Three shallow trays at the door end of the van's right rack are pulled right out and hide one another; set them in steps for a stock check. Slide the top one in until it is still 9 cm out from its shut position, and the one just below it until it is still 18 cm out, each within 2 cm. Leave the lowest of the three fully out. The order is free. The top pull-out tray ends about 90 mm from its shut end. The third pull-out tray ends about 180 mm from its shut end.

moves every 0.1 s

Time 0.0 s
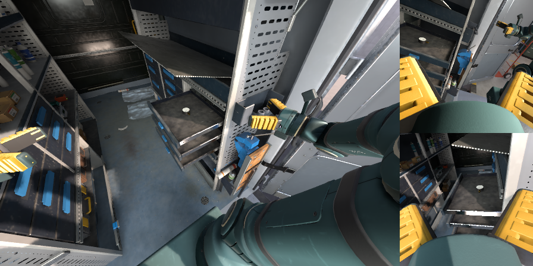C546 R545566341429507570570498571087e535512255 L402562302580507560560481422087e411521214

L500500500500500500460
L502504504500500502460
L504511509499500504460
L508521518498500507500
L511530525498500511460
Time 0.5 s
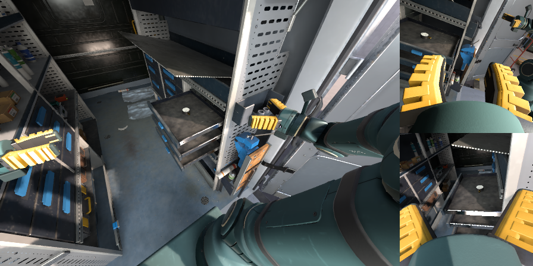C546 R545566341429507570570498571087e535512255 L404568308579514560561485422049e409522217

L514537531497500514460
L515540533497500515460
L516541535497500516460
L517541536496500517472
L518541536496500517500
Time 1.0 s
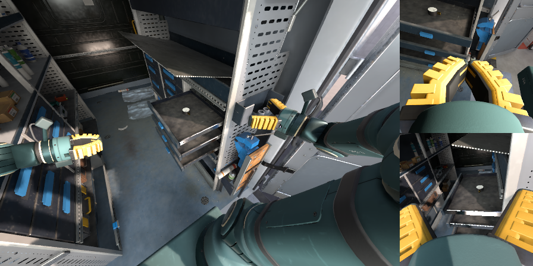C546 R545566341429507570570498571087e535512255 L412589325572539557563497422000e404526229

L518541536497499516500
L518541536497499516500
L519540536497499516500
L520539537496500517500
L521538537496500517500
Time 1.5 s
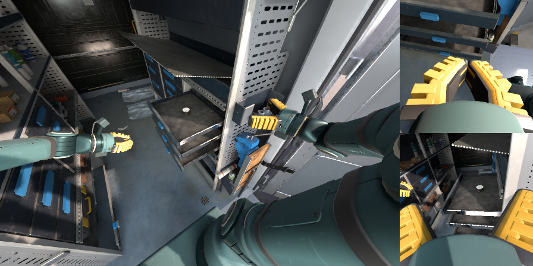C546 R545566341429507570570498571087e535512255 L422610345558561554561511422000e403532248

L522536537497499516500
L524535537497499516500
L526533537497499516500
L529530537497500516500
L531525536497500516500
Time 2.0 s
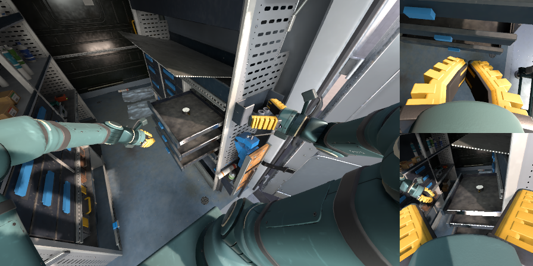C546 R545566341429507570570498571087e535512255 L436628364538578550556523420000e416538270

L534519535497499516500
L533511529498499512500
L528504521499499506500
L522500515
L519499512
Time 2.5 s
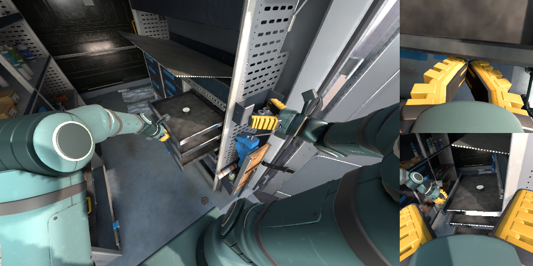C546 R545566341429507570570498571087e535512255 L450632376526584548553529420000e438542284

L522499515501500499500
L531499520501501498500
L536499523501501498500
L537499524501501498500
L537499524502501498500
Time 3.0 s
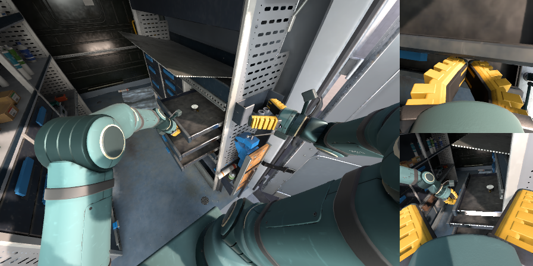C546 R545566341429507570570498571087e535512255 L465632386529583548553528420000e448547290

L537499524502501497500
L537499524
L537498524501501497500
L536498523502501497500
L536498523
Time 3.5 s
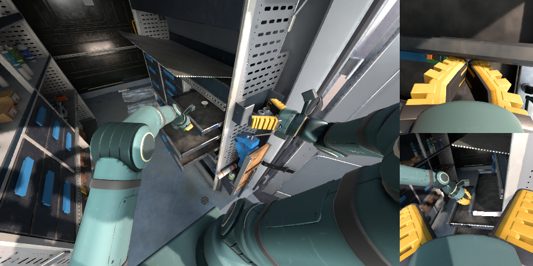C546 R545566341429507570570498571087e535512255 L482633398532581549553528420000e458557296

L532498520501500498500
L526498516501500498500
L517498510
L509498505
hold
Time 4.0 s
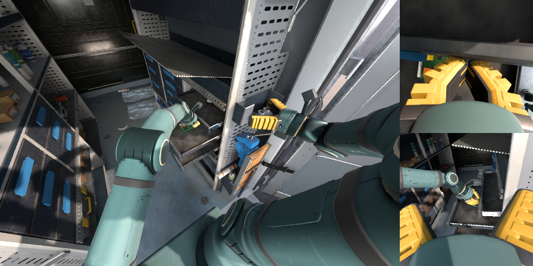C546 R545566341429507570570498571087e535512255 L490633403533580550553528420000e465564300

hold
L496498497
L487498491
L473499482500500500500
L464499476499500501500
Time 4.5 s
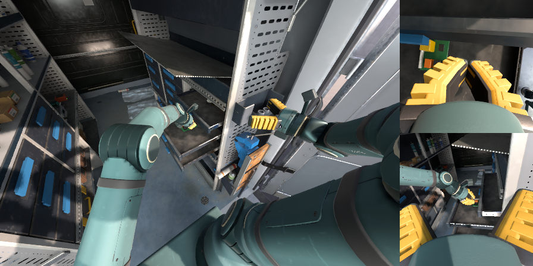C546 R545566341429507570570498571087e535512255 L485632399534580550553528420000e460559297

L457500473
L456502471499500501500
L454504470499499502500
L455505470
L455509470499500502500
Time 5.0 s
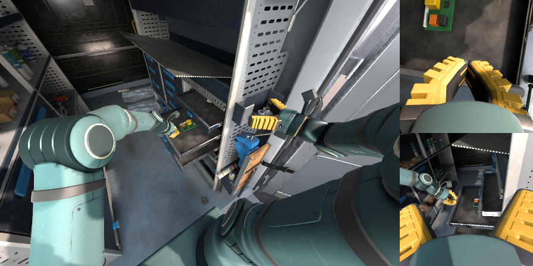C546 R545566341429507570570498571087e535512255 L459634382531581550553529420000e443547289

L456514471499500502500
L458522473499500502500
L462528476499499502500
L472535482
L483538489499500501500
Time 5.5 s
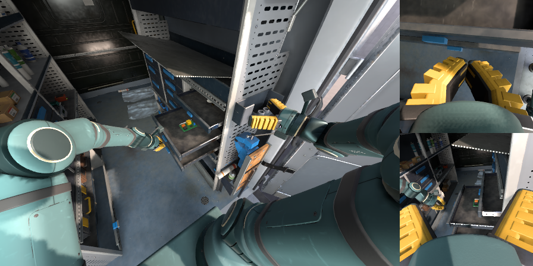C546 R545566341429507570570498571087e535512255 L441648370528583549553529420000e425548285

L496537497499500501500
L506533503499500501500
L516522510499499501500
L521513514
L522506514500500501500
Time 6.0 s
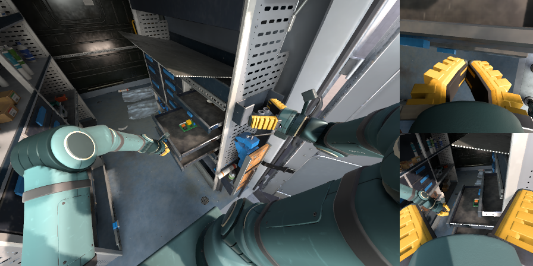C546 R545566341429507570570498571087e535512255 L447660374526584548553529420000e426557292

L518502512
L518500512
L521500514501500499500
L532499521501501498500
L536499524501501497500
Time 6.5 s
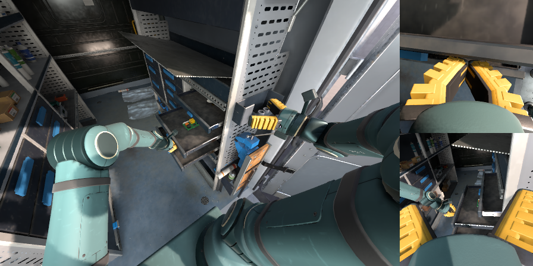C546 R545566341429507570570498571087e535512255 L457661381527583548553529420000e436560297

L537499524
L535499523501501498500
L530499519501501498500
L523499514501500498500
L514499508
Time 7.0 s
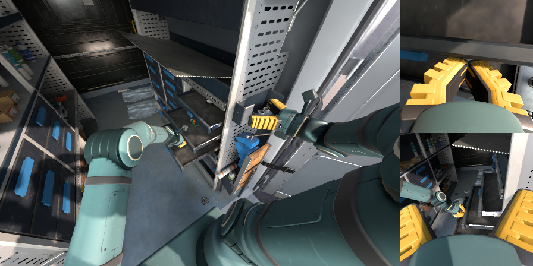C546 R545566341429507570570498571087e535512255 L470661389529582549553528420000e447566301

hold
hold
L499498499
L492498493500500499540
L481496485500500499540
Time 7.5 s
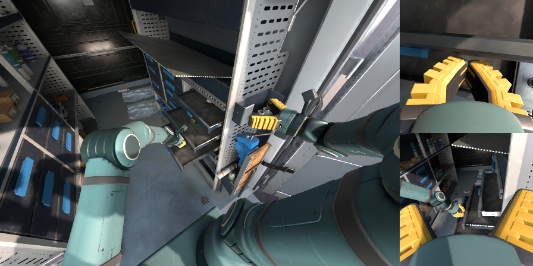C546 R545566341429507570570498571087e535512255 L467660387530582549553528420000e445565300

L472494477500500499540
L468490473500500500540
L469487468500500500540
L471482466500500500540
L474480466500500500540
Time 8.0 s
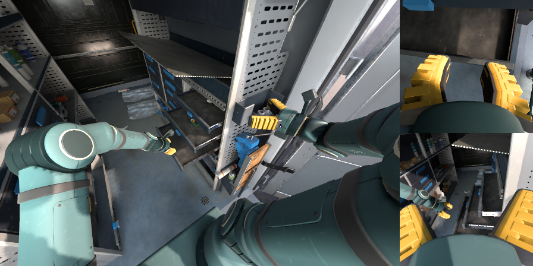C546 R545566341429507570570498571087e535512255 L452653372530581550554529421050e428554291

L479480470499501500540
L484482475499501500526
L489486482
L493490487
L497495494
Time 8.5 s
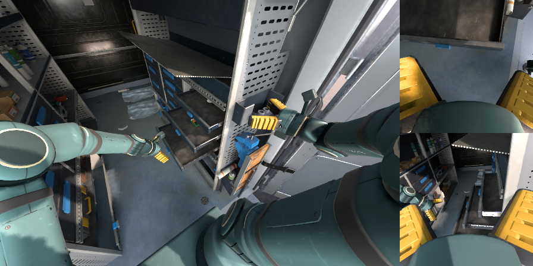C546 R545566341429507570570498571087e535512255 L445646361530582549553528420087e420545280

hold
L500500500
hold
hold
hold
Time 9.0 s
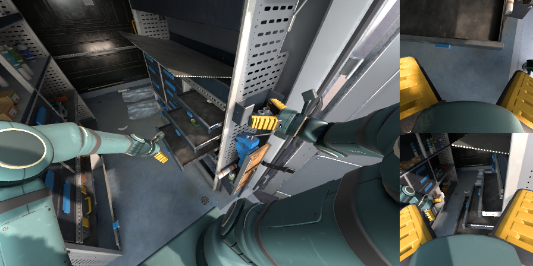C546 R545566341429507570570498571087e535512255 L445645361530582549553528420087e420544280

hold
hold
hold
hold
hold
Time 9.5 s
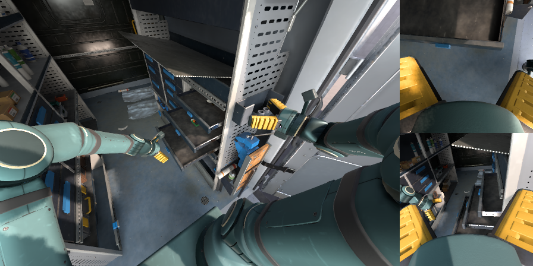C546 R545566341429507570570498571087e535512255 L445645361530582549553528420087e420544280

done
